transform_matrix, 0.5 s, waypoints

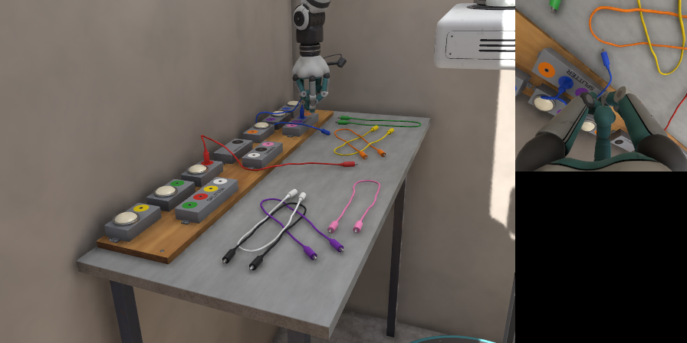R 541 -251 94, -2 1 -100, 21 98 0, 23, tips 0 21 115, -5 5 130, 8 11 146, 15 -17 85, -13 -5 146. Base. Camera 78 1074 473, 41 -83 -38, -91 -42 -5
matrix: -0.978 0.209 -0.024 0.541 0.209 0.978 0.005 -0.251 0.024 0.000 -1.000 0.094; gripper: 0.023; thumb: 0.000 0.021 0.115; index: -0.005 0.005 0.130; middle: 0.008 0.011 0.146; ring: 0.015 -0.017 0.085; little: -0.013 -0.005 0.146
base: 0.000 0.000 0.000

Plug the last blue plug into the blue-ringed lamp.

matrix: -0.997 -0.061 0.055 0.505 -0.057 0.995 0.083 -0.274 -0.059 0.079 -0.995 0.075; gripper: 0.024; thumb: 0.000 0.024 0.109; index: -0.013 0.004 0.122; middle: 0.008 0.012 0.146; ring: 0.012 -0.017 0.093; little: -0.014 -0.005 0.146
base: 0.000 0.000 -0.001
